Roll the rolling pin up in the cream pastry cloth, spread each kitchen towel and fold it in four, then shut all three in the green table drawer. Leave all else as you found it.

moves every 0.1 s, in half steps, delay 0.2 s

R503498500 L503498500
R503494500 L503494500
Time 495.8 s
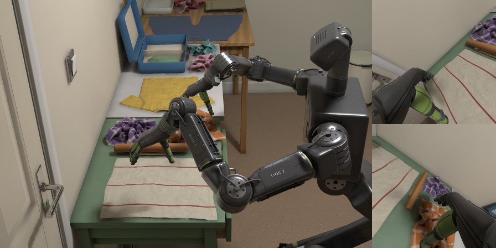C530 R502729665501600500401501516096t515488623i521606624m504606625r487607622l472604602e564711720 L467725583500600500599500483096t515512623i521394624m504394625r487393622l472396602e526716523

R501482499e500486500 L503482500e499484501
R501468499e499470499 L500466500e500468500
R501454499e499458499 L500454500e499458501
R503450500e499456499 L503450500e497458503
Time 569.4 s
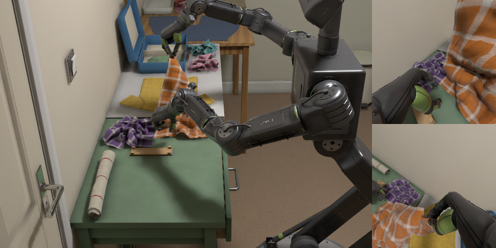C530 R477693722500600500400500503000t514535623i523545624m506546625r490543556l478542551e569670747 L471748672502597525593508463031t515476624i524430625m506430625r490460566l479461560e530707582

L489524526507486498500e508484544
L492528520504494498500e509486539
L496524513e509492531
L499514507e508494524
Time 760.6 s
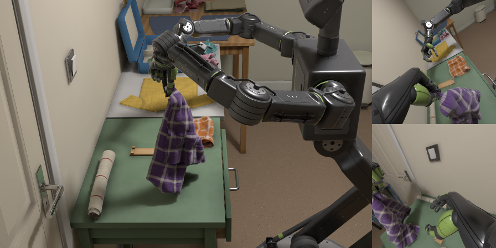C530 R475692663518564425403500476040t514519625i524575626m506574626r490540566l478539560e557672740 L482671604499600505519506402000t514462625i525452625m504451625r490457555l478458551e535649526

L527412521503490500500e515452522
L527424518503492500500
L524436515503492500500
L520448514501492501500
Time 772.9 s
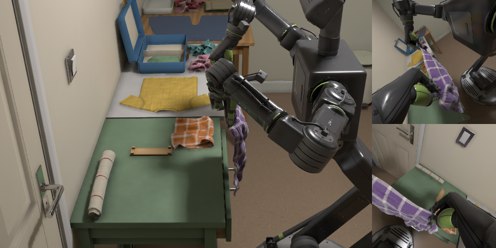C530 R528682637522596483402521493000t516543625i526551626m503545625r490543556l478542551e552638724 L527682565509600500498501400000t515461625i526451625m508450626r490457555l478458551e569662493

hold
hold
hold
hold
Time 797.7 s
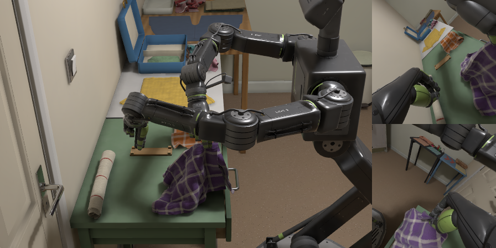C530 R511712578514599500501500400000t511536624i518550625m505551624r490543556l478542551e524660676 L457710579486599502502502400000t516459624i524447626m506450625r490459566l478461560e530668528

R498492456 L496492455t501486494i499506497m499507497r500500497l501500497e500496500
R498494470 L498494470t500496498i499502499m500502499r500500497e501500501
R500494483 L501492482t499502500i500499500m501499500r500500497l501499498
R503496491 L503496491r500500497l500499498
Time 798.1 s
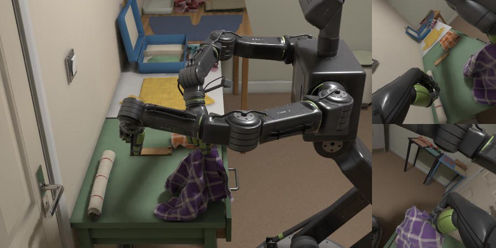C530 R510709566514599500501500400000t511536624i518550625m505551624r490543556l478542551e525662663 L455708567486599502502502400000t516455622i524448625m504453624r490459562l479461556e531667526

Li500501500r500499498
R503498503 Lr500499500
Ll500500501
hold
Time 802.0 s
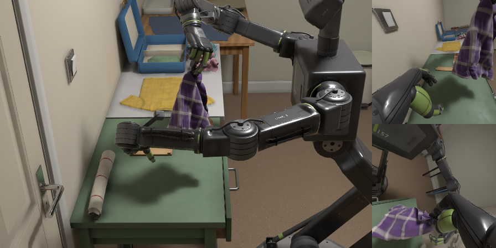C530 R503667618473594478562500422000t511536624i518550625m505551624r490543556l478542551e531653703 L463712572536587533550511414055t515488624i524418625m507418625r490460566l479461559e530674527

L516506510511480474500
L514506511512480476500
L513506510511482477500
L512504508508486483500e508526491
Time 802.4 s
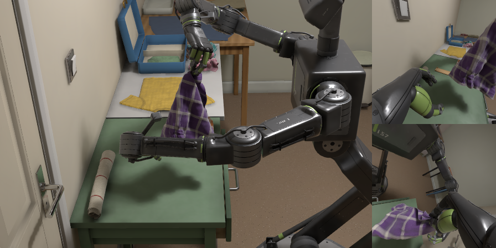C530 R503667618473594478562500422000t511536624i518550625m505551624r490543556l478542551e531653703 L466713575546576546565506424055t515488624i524418625m507418625r490460566l479461559e532678523

L510502507505488486500
L507504504505490489500
L507500504504494493500
L507500504503496494500
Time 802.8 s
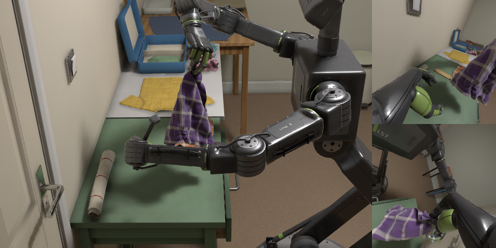C530 R503667618473594478562500422000t511536624i518550625m505551624r490543556l478542551e531653703 L468714576550567555574501432055t515488624i524418625m507418625r490460566l479461559e535682520

hold
hold
hold
hold
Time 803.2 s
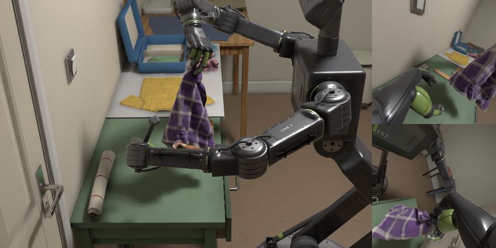C530 R503667618473594478562500422000t511536624i518550625m505551624r490543556l478542551e531653703 L469715577551564558575500434055t515488624i524418625m507418625r490460566l479461559e536683519

hold
R503498506
hold
hold
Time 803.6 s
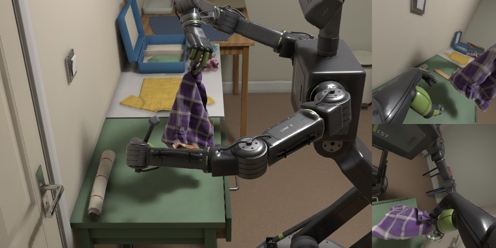C530 R503667618473594478562500422000t511536624i518550625m505551624r490543556l478542551e531653703 L469715577551564558575500434055t515488624i524418625m507418625r490460566l479461559e536683519

hold
hold
hold
hold
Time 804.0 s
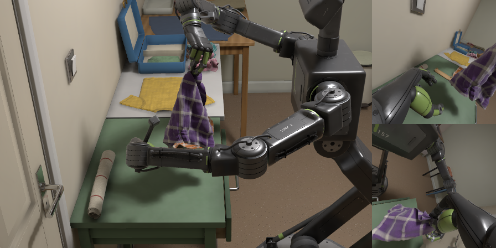C530 R503667618473594478562500422000t511536624i518550625m505551624r490543556l478542551e532653703 L469715577551564558575500434055t515488624i524418625m507418625r490460566l479461559e536683519

hold
hold
hold
hold
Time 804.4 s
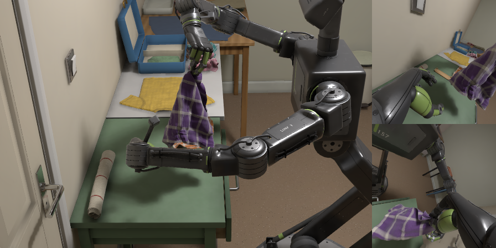C530 R503667618473594478562500422000t511536624i518550625m505551624r490543556l478542551e532653703 L469715577551564558575500434055t515488624i524418625m507418625r490460566l479461559e536683519

hold
hold
hold
L506496503500494500500t500511501i500488500m500488500
L513494504503488500500
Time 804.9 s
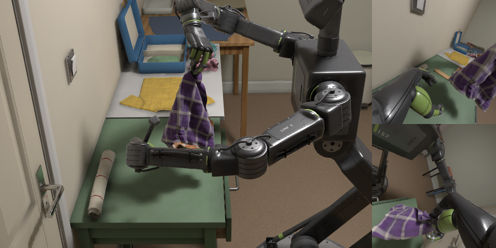C530 R503667618473594478562500422000t511536624i518550625m505551624r490543556l478542551e532653703 L469715577551564558575500434055t515488624i524418625m507418625r490460566l479461559e536683519

L524490504504480498500
L531488505507472498500
L536486506508468497500
L536486506510468496500
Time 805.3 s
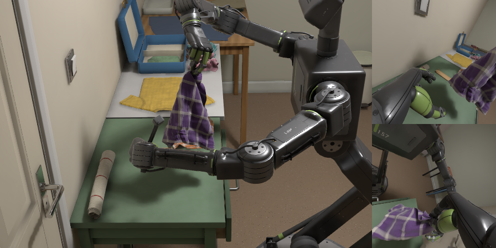C530 R502667618473594478562500422000t511536624i518550625m505551624r490543556l478542551e532653703 L471714577546563563581500441077t515499625i524407626m507407625r490460566l479461559e541684513

L536486506508468497500
L537488508508468497500
L537488508508466497500
L536488509508468497500
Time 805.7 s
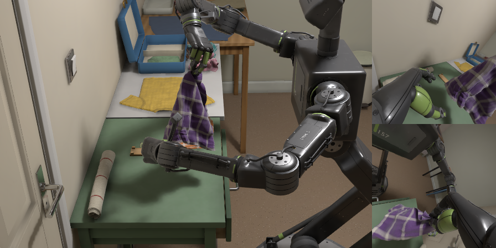C530 R503667618473594478562500422000t511536624i518550625m505551624r490543556l478542551e532653703 L478711579530557576593501462078t515499625i524407625m507407625r490460566l479461559e554683501

L531488513508474497500e538476478
L525490521506480497500
L516492529504488498500
L509496537
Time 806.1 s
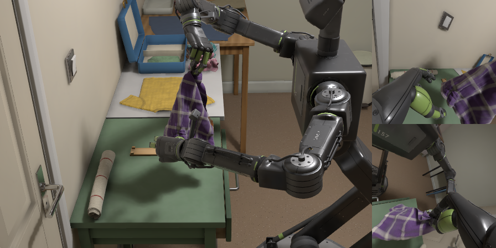C530 R503667618473594478562500422000t511536624i518550625m505551624r490543556l478542551e532653703 L484709581513552585599501485078t515499625i524407625m507407625r490460566l479461559e565679494

L507498539500498500500
L505496538
L507496539
L507498537
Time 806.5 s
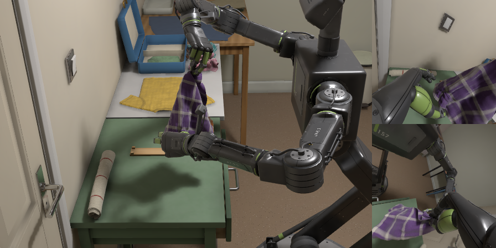C530 R502667618473594478562500422000t511536624i518550625m505551624r490543556l478542551e531654703 L486709587508550586600500491078t515499625i524407625m507407625r490460566l479461559e564676494

R503496503 L505498530
L502496518
L502496510
hold
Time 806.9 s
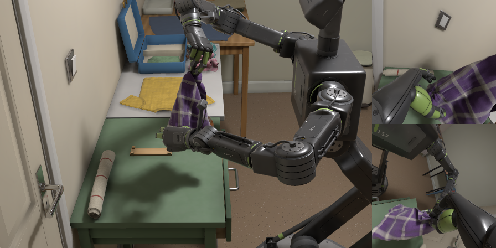C530 R503667618473594478562500422000t511536624i518550625m505551624r490543556l478542551e531653703 L487709595508550586600500491078t515499625i524407625m507407625r490460566l479461559e560673497

hold
Lt500497500i500505500m500505500
hold
Li500505500m500505500
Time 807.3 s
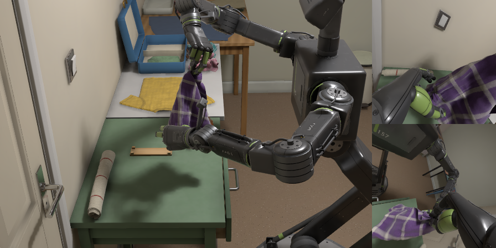C530 R503667618473594478562500422000t511536624i518550625m505551624r490543556l478542551e531653703 L487708596508550586600500491078t515499625i524407625m507407625r490460566l479461559e559672497

Lt500497500i500505500m500505500
Li500505500m500505500
Lt500497500i500505500m500505500
L503498503t500497500i500505500m500505500
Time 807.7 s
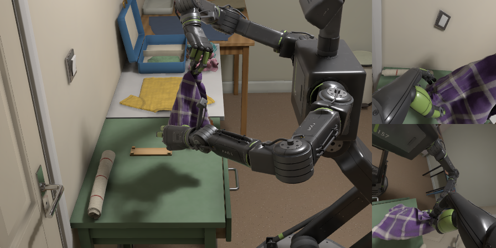C530 R503667618473594478562500422000t511536624i518550625m505551624r490543556l478542551e531653703 L487708596508550586600500491067t515496625i524414625m507414625r490460566l479461559e559672497

Li500505500m500505500
Lt500497500i500505500m500505500
Li500505500m500505500
Lt500497500i500505500m500505500
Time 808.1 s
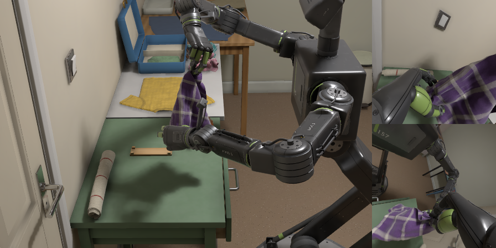C530 R503667618473594478562500422000t511536624i518550625m505551624r490543556l478542551e531653703 L487709595508550586600500491057t515492625i524421625m507420625r490460566l479461559e559672497

Lt500497500i500505500m500505500
Lt500496500i500505500m500505500
Lt500496500i500505500m500505500
Lt500495500i500505500m500505500
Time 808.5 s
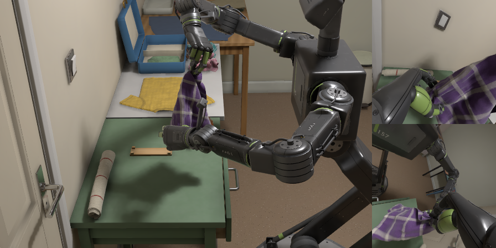C530 R503667618473594478562500422000t511536624i518550625m505551624r490543556l478542551e531653703 L487708596508550586600500491047t515489625i524427625m507427625r490460566l479461559e559672497

Lt500494500i500505500m500505500
Lt500494500i500505500m500505500
Lt500494500i500506500m500505500
Lt500493500i500506500m500506500
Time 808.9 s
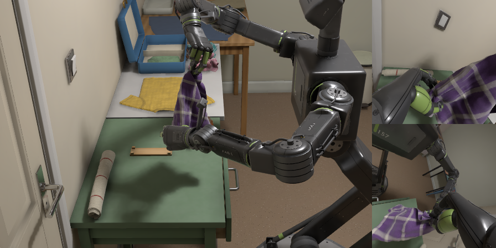C530 R503667618473594478562500422000t511536624i518550625m505551624r490543556l478542551e531653703 L487708596508550586600500491034t515483625i524433626m506433626r490460566l479461559e559672497

Lt500493500i500506500m500506500
Lt499493500i500506500m500506500
Lt499493500i500506500m500506500
Lt500493500i500506500m500506500
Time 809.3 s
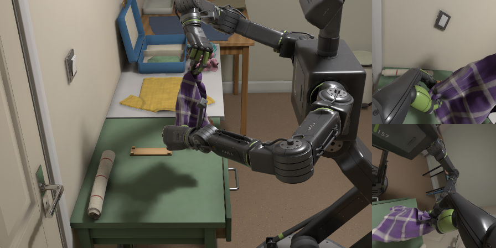C530 R503667618473594478562500422000t511536624i518550625m505551624r490543556l478542551e531653703 L487708596508550586600500491019t516475625i524441626m506441626r490460566l479461559e559672497

Lt500493500i500506500m500506500
Lt500493499i500507499m500506499
Lt500493499i499506498m500506499
Lt500494500
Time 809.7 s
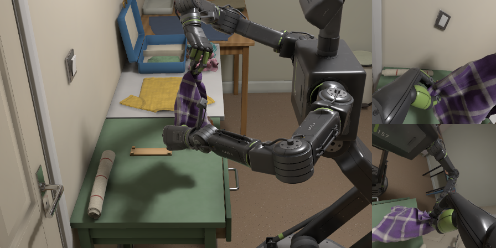C530 R503667618473594478562500422000t511536624i518550625m505551624r490543556l478542551e531653703 L487708596508550586600500491003t515466625i524448626m507448626r490460566l479461559e559672497

Lt500497499i499501499m500501499
Lt501488496i498506498m499506497r500500499l500500499
Lt502480493i497510496m498510495r500500497l500500497
Lt503475490i496513495m498512494
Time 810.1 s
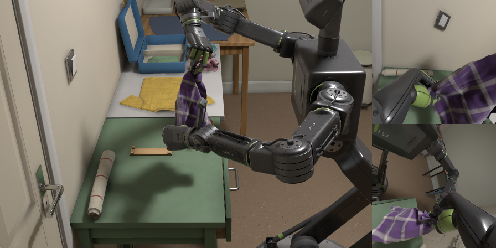C530 R503667618473594478562500422000t511536624i518550625m505551624r490543556l478542551e531653703 L487708596508550586600500491000t515465625i524450625m507450626r490460566l479461559e559672497

Lr500500497l501499497
Lr500500497
Ll501499498
Lr500500497l500500498
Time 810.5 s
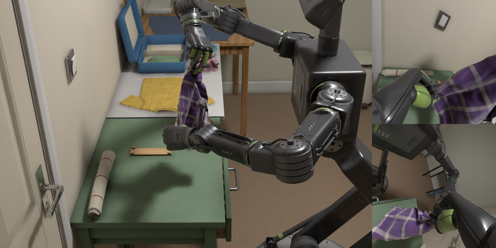C530 R503667618473594478562500422000t511536624i518550625m506551624r490543556l478542551e531653703 L487708596508550586600500491000t514464625i524453625m507451626r490460562l479460556e559672497

Ll500500498
Lr499499497l500500498
Ll500499498
hold
Lr500499499l500499499
